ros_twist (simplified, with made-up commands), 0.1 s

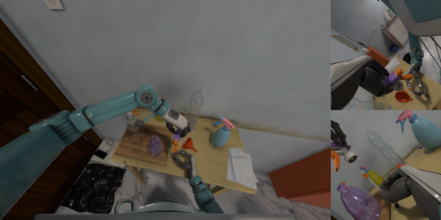R 361 -58 75, 52 85 0, 85 -52 0, 0, tips 15 38 124, 23 54 125, 7 53 125. L 376 -57 260, 6 -15 -99, 33 94 -12, 17, tips 13 -28 124, 21 -60 125, 3 -61 126. Base. Head 0 46. Camera 117 0 673, 70 0 -72, 0 -100 0

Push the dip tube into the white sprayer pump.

right_twist: {linear: {x: 0.000, y: 0.000, z: 0.000}, angular: {x: 0.00, y: 0.00, z: 0.00}}
right_gripper: {position: 0.000}
right_thumb: {thumb_x: 0.000, thumb_y: 0.000, thumb_z: 0.000}
right_index: {index_x: 0.000, index_y: 0.000, index_z: 0.000}
right_middle: {middle_x: 0.000, middle_y: 0.000, middle_z: 0.000}
left_twist: {linear: {x: -0.035, y: 0.014, z: -0.035}, angular: {x: 0.12, y: -0.23, z: -0.50}}
left_gripper: {position: 0.002}
left_thumb: {thumb_x: 0.000, thumb_y: 0.000, thumb_z: 0.000}
left_index: {index_x: 0.000, index_y: 0.000, index_z: 0.000}
left_middle: {middle_x: 0.000, middle_y: 0.000, middle_z: 0.000}
cmd_vel: {linear: {x: 0.000, y: 0.000}, angular: {z: 0.00}}
head: {pan: 0.00, tilt: 0.00}
